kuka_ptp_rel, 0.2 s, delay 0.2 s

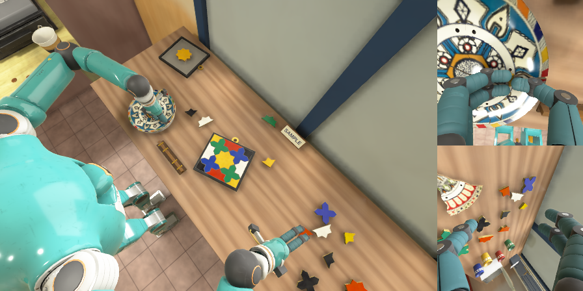R joints 105 118 -88 124 64 -63 42, 477 -517 996, 54 -36 -76, 83 10 55, 96, tips 0 -59 145, 12 58 146, -12 51 146. L joints 84 59 -61 116 -98 92 -8, 439 151 851, 0 -1 -100, 14 -99 1, 0, tips 0 10 129, 12 -6 129, -12 -7 130. Torso joints 424. Base. Camera 389 -332 1636, 19 26 -94, 76 -65 -3

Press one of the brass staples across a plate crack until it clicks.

R: GRIP(96.1)
L: PTP_REL {A1 0.20, A2 0.08, A3 0.19, A4 0.08, A5 0.31, A6 0.23, A7 0.06}
